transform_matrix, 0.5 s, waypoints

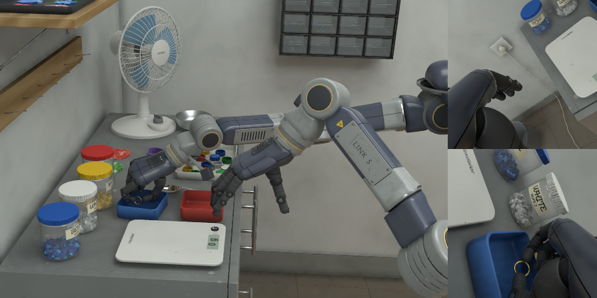R 807 -60 824, 37 -19 -91, 80 56 21, 8, tips 18 30 107, 18 62 108, 6 44 67, -10 42 60, -21 40 54. L 539 255 989, 0 0 -100, -100 0 0, 96, tips 15 12 123, 21 -106 124, 4 -106 125, -13 -107 122, -28 -104 102. Camera 553 1213 1481, 4 -93 -37, -100 -5 2
right matrix: -0.472 0.800 0.372 0.807 0.804 0.563 -0.191 -0.060 -0.362 0.209 -0.908 0.824; gripper: 0.008; thumb: 0.018 0.030 0.107; index: 0.018 0.062 0.108; middle: 0.006 0.044 0.067; ring: -0.010 0.042 0.060; little: -0.021 0.040 0.054
left matrix: 0.000 -1.000 -0.002 0.539 -1.000 0.000 -0.001 0.255 0.001 0.002 -1.000 0.989; gripper: 0.096; thumb: 0.015 0.012 0.123; index: 0.021 -0.106 0.124; middle: 0.004 -0.106 0.125; ring: -0.013 -0.107 0.122; little: -0.028 -0.104 0.102

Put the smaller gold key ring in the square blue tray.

right matrix: -0.471 0.799 0.373 0.807 0.804 0.563 -0.191 -0.059 -0.363 0.210 -0.908 0.811; gripper: 0.005; thumb: 0.017 0.031 0.106; index: 0.018 0.059 0.107; middle: 0.006 0.044 0.068
left matrix: -0.001 -1.000 -0.001 0.539 -1.000 0.001 -0.001 0.255 0.001 0.001 -1.000 0.989
